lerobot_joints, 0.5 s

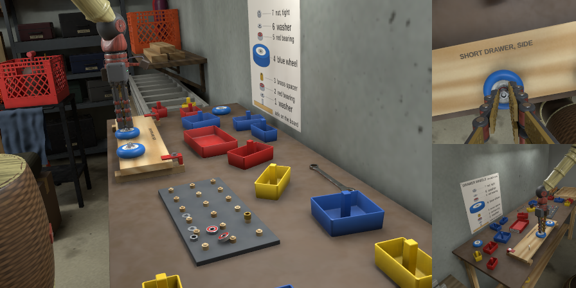R joints -30 3 35 101 0 41 -133, 454 245 92, 0 -1 -100, -28 -96 1, 15. Torso joints 210. Base. Camera 274 -959 387, 35 88 -31, 92 -39 -7
{"j1.pos": -30.0, "j2.pos": 3.3, "j3.pos": 34.5, "j4.pos": 101.0, "j5.pos": -0.3, "j6.pos": 41.1, "j7.pos": -133.4, "grip.pos": 12, "t1.pos": 210.1, "forward.pos": 0.0, "left.pos": 0.0, "turn_left.pos": 0.0}

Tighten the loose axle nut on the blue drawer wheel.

{"j1.pos": -29.8, "j2.pos": 3.3, "j3.pos": 34.5, "j4.pos": 101.0, "j5.pos": 0.0, "j6.pos": 41.2, "j7.pos": -82.8, "grip.pos": 7, "t1.pos": 210.1, "forward.pos": 0.0, "left.pos": 0.0, "turn_left.pos": 0.0}
